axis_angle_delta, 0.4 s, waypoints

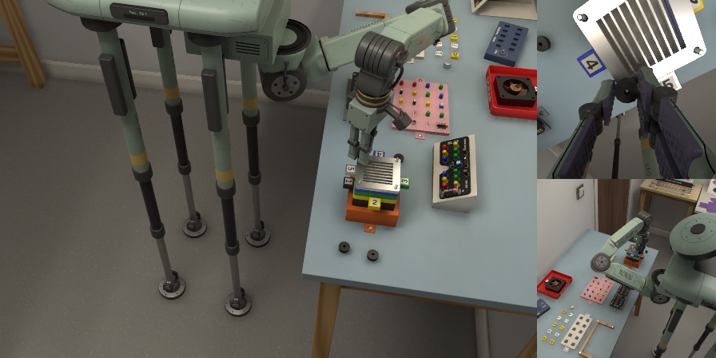R 449 -232 133, 0 0 -100, -46 -89 0, 22. Base. Camera 443 -1081 1025, -15 63 -77, 98 22 0

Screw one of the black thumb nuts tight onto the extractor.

position: 0.0 0.0 0.0; rotation: 0.00 0.00 -1.00 57.0; gripper: 1.6
base: 0.0 0.0 0.0
